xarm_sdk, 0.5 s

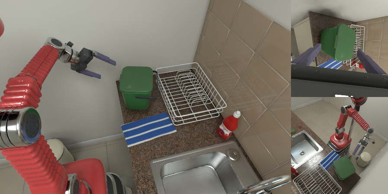R 283 506 289, 73 12 -67, 68 -18 71, 127. Camera 314 -238 907, 16 62 -76, 97 -24 1
arm.set_servo_cartesian([282.6, 505.9, 288.6, 133.6, -12.7, 87.9])
arm.set_gripper_position(846)

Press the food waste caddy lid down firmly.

finish()
